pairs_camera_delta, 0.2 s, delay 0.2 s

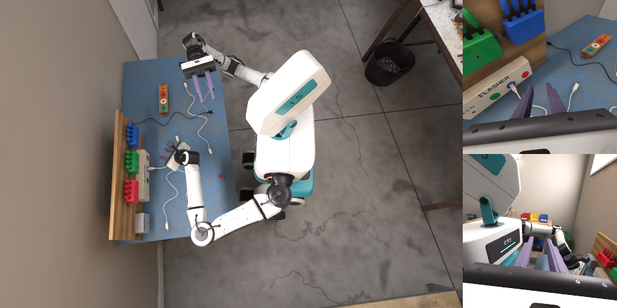R -91 -213 911, 27 94 -20, -96 28 2, 34. L -330 0 1168, -64 -7 77, 47 -83 31, 34. Base. Camera 1949, -2 -35 -94

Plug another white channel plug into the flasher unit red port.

R: position x=+0 y=+0 z=+0 rotation rx=+0.0 ry=+0.0 rz=+0.0 | L: position x=+16 y=-21 z=+19 rotation rx=+0.7 ry=+6.1 rz=+15.7 | base forward=+0 left=+0 turn_left=+0.0
